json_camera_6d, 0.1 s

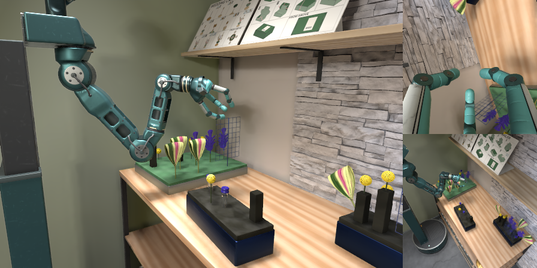R 89 -91 1024, 78 59 21, -58 56 59, 43, tips 0 -30 152, 26 15 152, -26 15 152. Base. Camera 489, 1 -98 -21
{"arm": {"position": [0.089, -0.091, 1.024], "rotation": [-0.232, 0.583, -0.779, -0.584, 0.557, 0.591], "gripper": 0.043, "thumb": [0.000, -0.030, 0.152], "index": [0.026, 0.015, 0.152], "middle": [-0.026, 0.015, 0.152]}, "base": [0.000, 0.000, 0.000]}

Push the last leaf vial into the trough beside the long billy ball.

{"arm": {"position": [0.089, -0.091, 1.024], "rotation": [-0.232, 0.583, -0.778, -0.584, 0.556, 0.591], "gripper": 0.044, "thumb": [0.000, -0.030, 0.152], "index": [0.025, 0.014, 0.152], "middle": [-0.026, 0.015, 0.152]}, "base": [0.000, 0.000, 0.013]}
